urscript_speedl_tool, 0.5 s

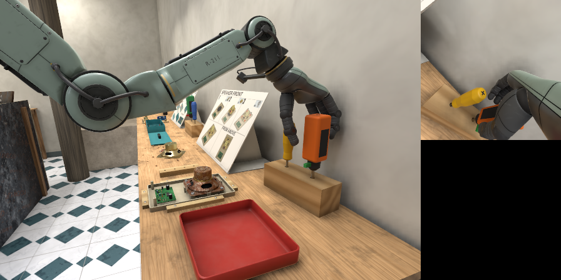R 231 141 529, 10 96 -26, 93 0 36, 56, tips 19 19 149, 27 94 150, 5 94 150, -16 95 145. Base. Camera 310, -1 26 97, 100 4 0

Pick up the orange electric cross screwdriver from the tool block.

speedl(in_tool([-0.025, 0.001, 0.061, 0.01, 0.50, 0.02]), a=5)
rq_move(131)
set_thumb([0.000, 0.000, 0.000])
set_index([0.000, 0.000, 0.000])
set_middle([0.000, 0.000, 0.000])
set_ring([0.000, 0.000, 0.000])
set_base([0.000, 0.000, 0.000])
